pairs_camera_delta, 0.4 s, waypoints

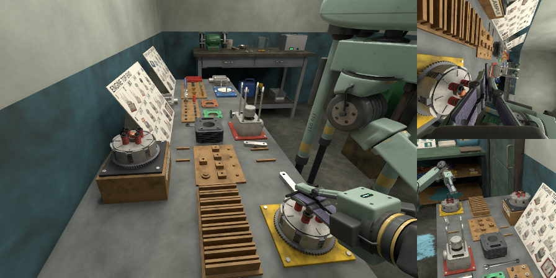R 194 108 403, -29 -11 95, -11 -98 -15, 4. Base. Camera 431, 1 -86 -51

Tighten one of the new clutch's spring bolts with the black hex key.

position x=-7 y=+0 z=-12 rotation rx=+0.1 ry=-10.4 rz=-6.0 grip=-4 | base forward=+0 left=+0 turn_left=+0.0
